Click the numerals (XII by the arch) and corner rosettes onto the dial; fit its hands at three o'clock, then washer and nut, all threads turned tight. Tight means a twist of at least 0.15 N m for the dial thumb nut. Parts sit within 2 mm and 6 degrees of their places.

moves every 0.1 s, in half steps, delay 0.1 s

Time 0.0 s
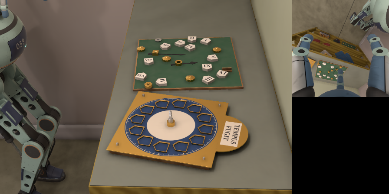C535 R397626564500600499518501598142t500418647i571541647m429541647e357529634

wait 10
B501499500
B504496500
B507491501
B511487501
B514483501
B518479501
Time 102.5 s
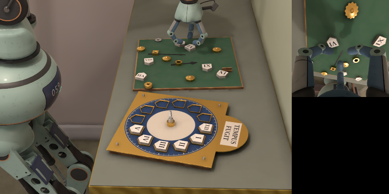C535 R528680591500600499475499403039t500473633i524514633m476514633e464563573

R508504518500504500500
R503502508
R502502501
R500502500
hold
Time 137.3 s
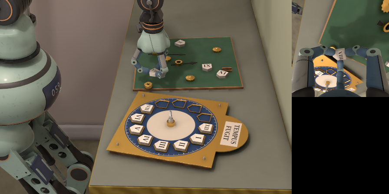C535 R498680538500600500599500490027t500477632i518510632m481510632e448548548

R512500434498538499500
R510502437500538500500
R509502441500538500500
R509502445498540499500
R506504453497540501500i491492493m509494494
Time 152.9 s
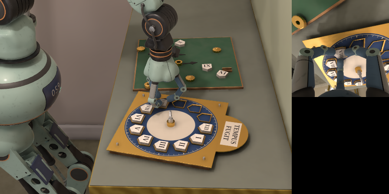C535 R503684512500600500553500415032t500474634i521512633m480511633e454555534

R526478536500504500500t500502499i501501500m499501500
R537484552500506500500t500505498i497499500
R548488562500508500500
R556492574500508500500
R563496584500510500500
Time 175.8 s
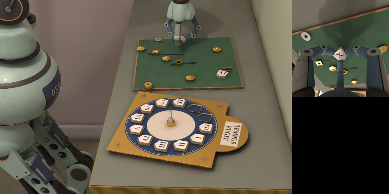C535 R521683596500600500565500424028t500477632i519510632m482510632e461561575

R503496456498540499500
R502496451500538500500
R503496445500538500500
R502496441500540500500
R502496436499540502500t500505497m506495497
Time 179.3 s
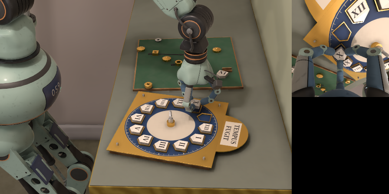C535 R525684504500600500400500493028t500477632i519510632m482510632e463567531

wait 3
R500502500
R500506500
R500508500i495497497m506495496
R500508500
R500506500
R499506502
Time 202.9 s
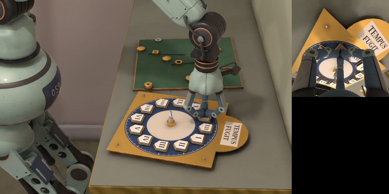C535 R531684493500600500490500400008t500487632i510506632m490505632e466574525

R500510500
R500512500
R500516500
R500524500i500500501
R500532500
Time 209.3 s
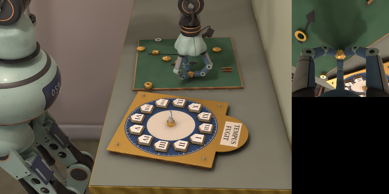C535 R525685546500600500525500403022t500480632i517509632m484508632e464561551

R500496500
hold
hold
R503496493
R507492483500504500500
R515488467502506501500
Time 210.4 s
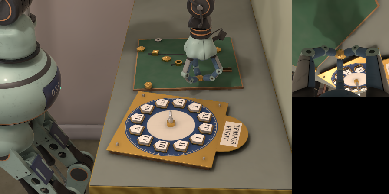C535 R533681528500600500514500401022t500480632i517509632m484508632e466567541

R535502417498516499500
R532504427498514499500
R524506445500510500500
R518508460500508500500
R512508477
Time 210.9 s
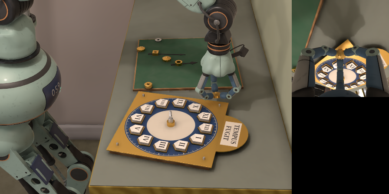C535 R541682508500600501501501400022t500480632i517509632m484508632e471577532

R504508491498502499500
R501506498
R500506500
hold
hold
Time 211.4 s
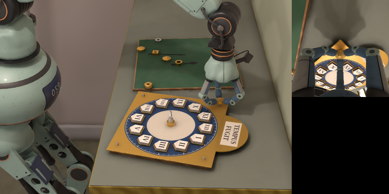C535 R542684506500600500500500400022t500480632i517509632m484508632e471579532

hold
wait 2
R500506500
R500510500i493496497m507495495
R499512502
R501510503500502500500
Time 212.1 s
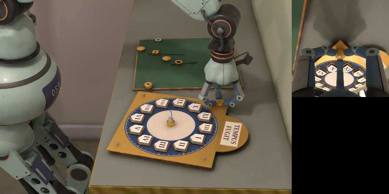C535 R542686506500600500500500400022t500480632i517509632m484508632e472579531

R500508500
R500506500
R500504500
R500506500t500504497i495497497m506497496
Rt500501499i498499499m502499499
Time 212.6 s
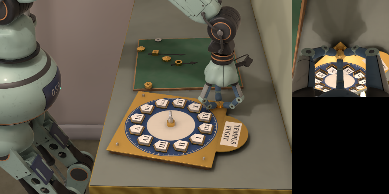C535 R542687507500600500499500400022t500480632i517509632m484508632e472580531

Rt500499500i501500500m499500500
Rt500496501i503501500m497501500
Rt500494501i504502500m496502500
R500502500i503502500
Rt500498500i502502500m497502500
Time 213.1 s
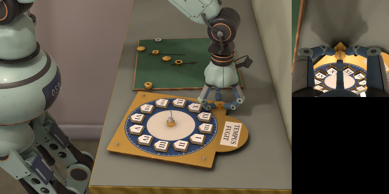C535 R542687507500600500499500400031t500475632i521511632m480510632e472581531

Rm498502500
Rm499502500
Rt500500501i500501500
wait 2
R500490500
R500480500
R502480501
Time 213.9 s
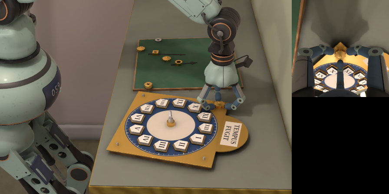C535 R542686507500600500499500400034t500475633i521512632m478512632e472579532

R502488501
R502494501
hold
hold
Rt500505500i496498500m504498500
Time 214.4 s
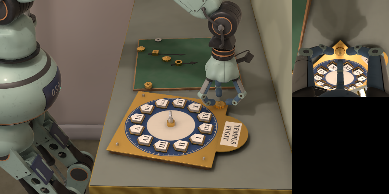C535 R543683507500600500499500400034t500475633i521512632m478512632e472579532

hold
Rt500505500i496497500m504498500
Rt500504500i496497500m504498500
Rt500503500i496497500m504498500
Rt500503500i496498500m504498500
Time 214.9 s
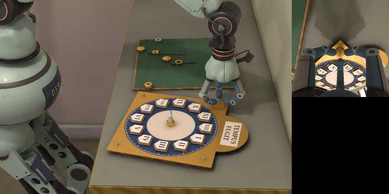C535 R543683507500600500499500400020t500482633i515509633m484509633e472579532

Rt500504500i496498500m504498500
Rt500504500i496498500m504497500
Rt500504500i496498500m504497500
Rt500505500i496498500m504497500
Rt500505500i496498500m505498500
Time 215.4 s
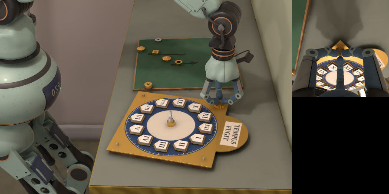C535 R543683507500600500499500400007t500488633i510506633m490506633e472579532

Rt500505500i496497500m505498500
Rt500505500i495497500m505498500
Rt500501499i499499499m501499499
Rt500503498i496498497m504497497
R500506500t500504498
R500510500t500504498
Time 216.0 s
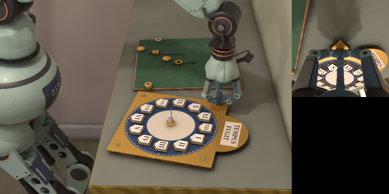C535 R543683507500600500499500400000t500492633i507504633m493504633e472579532

R500512500
R500516500t500505497i494496496m506497496
R498520499m505497497
R498524499
R498528499
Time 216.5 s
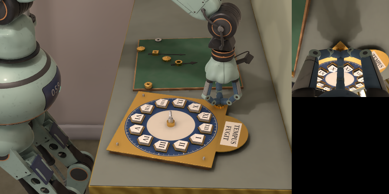C535 R543684507500600500499500400000t500492632i507504633m494504631e472579532

R498532499
R498536499
R498536499
R499536497
hold
hold
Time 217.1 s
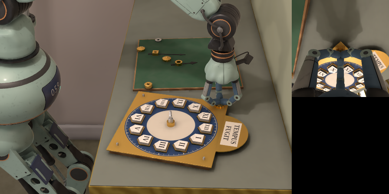C535 R543685507501600499499499400000t500492631i507504631m494504630e472580532

R498526499t500502500i497498499m503498500
R498514499t500501500i499500500m501500500
R499500497t500499500i500501500m499500500
R498486499i501501500
R495476507500502500500t500492501i507504500m493504501
R491474516500506500500t500484502i514508501m486508502
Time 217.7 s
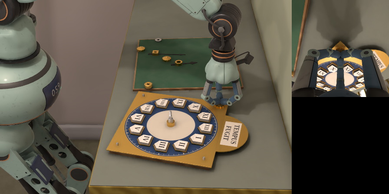C535 R543684507500600500499500400002t500491631i508505632m493504630e472579532

R485478531500512500500
R477484547500518500500
R468488565500524500500t500497500m496502501
R460490577500530500500
R455492590500534500500
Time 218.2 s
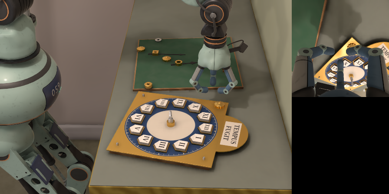C535 R536678519500600500482500402033t500475633i521513633m479512632e466567540

R452496597499538502500
R451500601501540503500
R451502601502540501500
R452502599500538500500
R450502598500538500500
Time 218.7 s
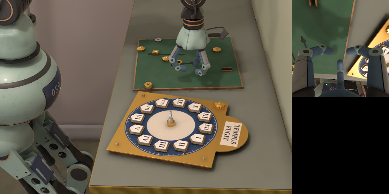C535 R525678543500600500452500412034t500475633i522513633m479512633e460558550

R450506596500538500500
R453508595501538503500
R460506583501534503500
R466506568502528501500
R472506553500520500500
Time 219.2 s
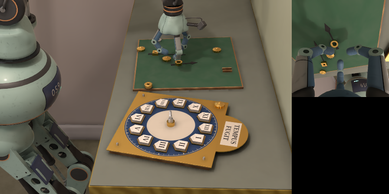C535 R511679571500600500423500436034t500475633i522513633m479512633e454552563

R481506537500514500500
R489506522502510501500
R497504507
hold
hold
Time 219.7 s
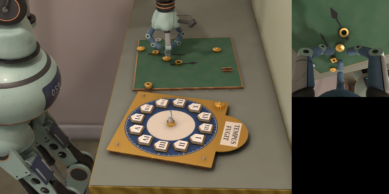C535 R508681578500600500417500444034t500475633i522513633m479512633e454552565

hold
hold
R500502500
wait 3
R500504500500498500500
R499508502500492500500
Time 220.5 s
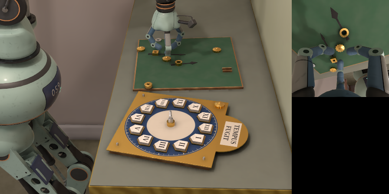C535 R508681578500600500418500443034t500475633i522513633m479512633e454552565

R499512502500486500500
R500516500500480500500
R500518500500474500500
R500518500500470500500
R500518500500472500500
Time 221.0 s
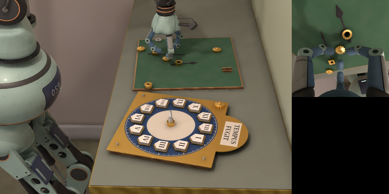C535 R508685578500600500429500429034t500475633i522513633m479512633e456554566

R500518500500478500500
R500516500500484500500
R500514500500490500500
R500510500
R500508500
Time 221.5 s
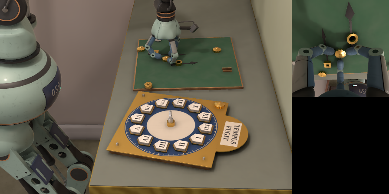C535 R508689578500600500441500419034t500475633i522513633m479512633e459557567

hold
hold
Rt500506500i496497500m505498500
hold
Rt500505500i496497500m505497500
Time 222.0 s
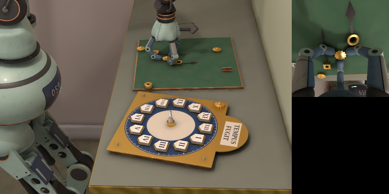C535 R508690578500600500441500419027t500479633i519511633m482511633e459557567

Rt500504500i495498500m504497500
Rt500499499i499500499m501499499
Rt500502497i495497496m505497496
Rt500506495i490494493m510494492
Rt500509495i488493492m513493491
Rt500505497i493496496m508496495
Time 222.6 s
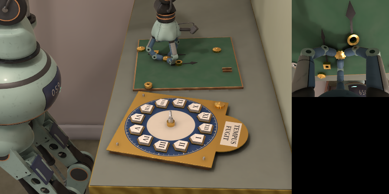C535 R508690578500600500441500419022t500480632i516509631m484509632e459557567

R500498500m507496496
R500492500
R500486500
R500482500
R500480500
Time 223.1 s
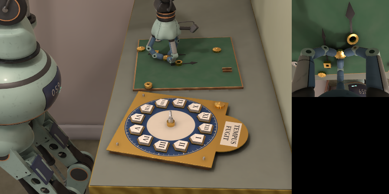C535 R508688578500600500441500419022t500481632i516509632m484509632e458555566

R499482502
R499486502
R502490501
hold
hold
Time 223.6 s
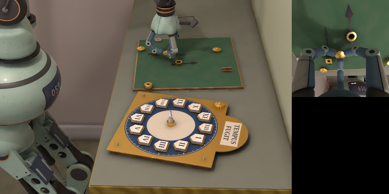C535 R508684578500600500441500419022t500481632i516509632m484509632e456554566

hold
R501496492
R503494482
R505490467500502500500
R507488451500504500500
R510486433500506500500
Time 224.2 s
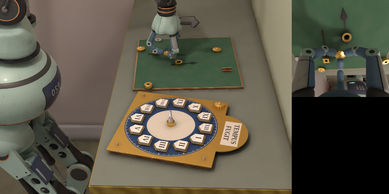C535 R509682573500600500441500420022t500481632i516509632m484509632e455553563

R511486418500506500500
R515484405500508500500
R517482395500510500500
R517482388498510499500
R515484392498512499500i493494495m508494495
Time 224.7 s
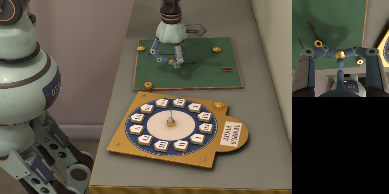C535 R512678548500600501435500424022t500481632i516509632m484509632e454552550

R515486392500514500500t500506497i492494494m509494494
R515486392500514500500t500507496i490493493m510493493
R516486390498514499500t500505497i494495496m507495495
R518488391498514499500t500506497i493495496
R517490393498514499500
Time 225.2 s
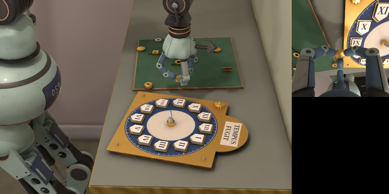C535 R516674518500600501425500433022t500480632i516509632m484509632e455555537

R515494392497516501500t500505497i494495496
R517496388497514501500
R517500388500514500500
R516504390500512500500
R515508392498512499500
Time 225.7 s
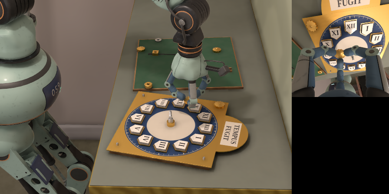C535 R521673488499600501417500444022t500480632i517508632m484509632e459565523

R515514392498510499500t500506497i493495495
R515518398498508499500
R514522413498506499500t500507496i492494494m509494494
R512522427499506497500t500506497i493495496m507495495
R509522445i494495496
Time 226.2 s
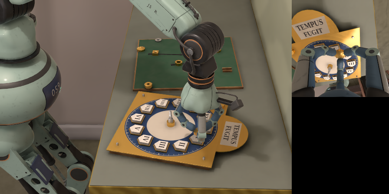C535 R525677461499600500413500451022t500480632i517508632m484509632e462582508

R505522461500504500500
R503520477
R502516490
R501512498498500499500
R500506500
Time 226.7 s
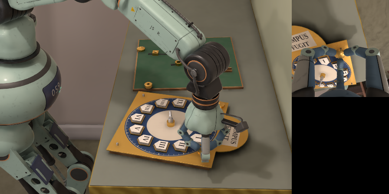C535 R526682453500600501412500453022t500480632i517508632m484509632e463590505

R500502500
hold
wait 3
R500506500
R500512500500498500500
R499514497
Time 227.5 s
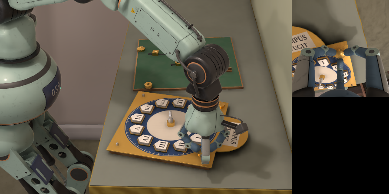C535 R526684453500600500412500453022t500480632i517508632m484509632e463591504

R499512497500498500500
R501510498
R500506500
R500504500
R500504500t500505498i495496497m504496497
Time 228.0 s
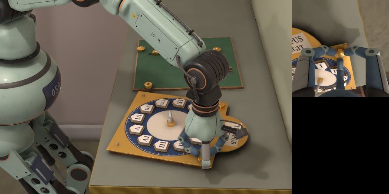C535 R526686453500600500412500452022t500480632i517508632m485508632e464592504

Rt500502499i498499499m502499499
Rt500499500i501501500m499501500
Rt500497499i503502500m497502500
Rt500495500i504502500m496503501
Ri503502500m496502501
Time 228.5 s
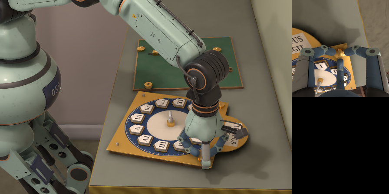C535 R526687453500600500412500452026t500477632i519509632m483509631e464592504

R500500500t500498500i502502500m497502500
Rm498501500
Ri501502501m498501501
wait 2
R500490500
R500482500
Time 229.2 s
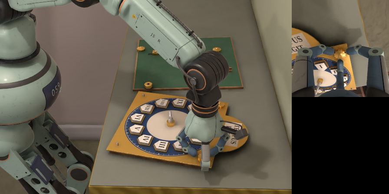C535 R526687453500600500412500452034t500474632i522512633m479512633e464592504

R502482501
R504488500
hold
hold
hold
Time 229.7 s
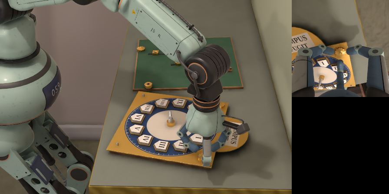C535 R526683453500600500412500452034t500474632i522512633m479512633e463591504

Rt500506501i495498500m505498500
hold
Rt500505500i495497500m505498500
Rt500504500i496497500m505497500
Rt500503500i496497500m504497500
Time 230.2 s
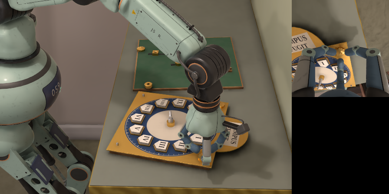C535 R526683453500600500412500452022t500481633i516509633m484510633e463591504

Rt500503500i495497500m504497500
Rt500504500i495497500m505497500
Rt500504500i495497500m505497500
Rt500505500i495497500m505497500
Rt500505500i495497500m505497500
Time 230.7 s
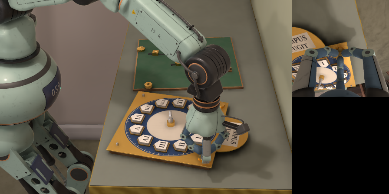C535 R526683453500600500412500452007t500487633i509505633m491505633e463591504

Rt500505500i495497500m505497500
Rt500505499i496498499
R500502500t500505500
R500506500t500502498i496498497m504498497
R500512500t500503497i494497496m506497496
R500516500
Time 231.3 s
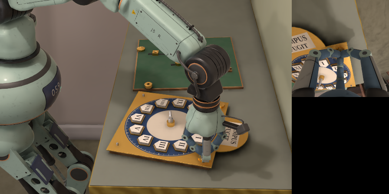C535 R526684453500600500412500452000t500492633i507504634m494503633e464591504

R499518502t500503499
R499524502
R499528502t500504499i493496496m507497497
R499534502
R499538502
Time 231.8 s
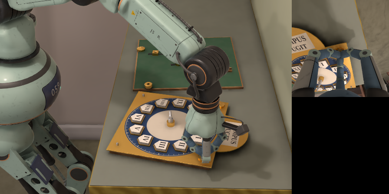C535 R526684453501600499412500452000t500493631i507503632m494503632e464592504

R499540502
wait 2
R501542503t500503500
R501544503
R499546502
hold
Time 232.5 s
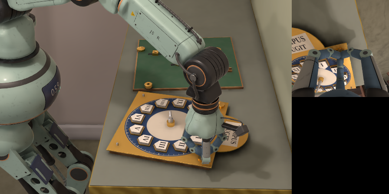C535 R526685453501600499412500452000t500493630i507504631m494503630e464592504

R499546502
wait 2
R501540503i493497499m506497500
R501532503t500500502i497499500m503499501
R501520503t500498502i501501501m499501502
R501508503t500491502i507504501m493505502
R501496509t500482503i517510501m481511502
R501484518i514508501m478512503
